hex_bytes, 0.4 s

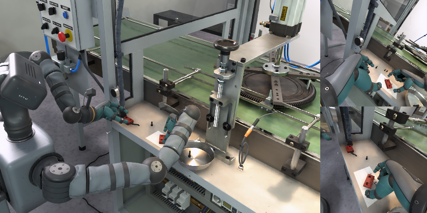R 35 761 1035, -40 92 3, 6 0 100, 43, tips 15 7 124, 14 86 126, 7 44 74, -10 40 66, -22 39 59. L -124 673 1034, 88 47 7, 8 0 -100, 37, tips 15 -11 124, 15 -82 125, 6 -43 74, -10 -40 66, -21 -40 59. Camera 795, 1 52 86, 100 -2 0

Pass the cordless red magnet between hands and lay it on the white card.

97C6935C68008008008F88008008008008008008008008008008008008008008008008008008008008009BD800800800800800800800800800800800800800800800
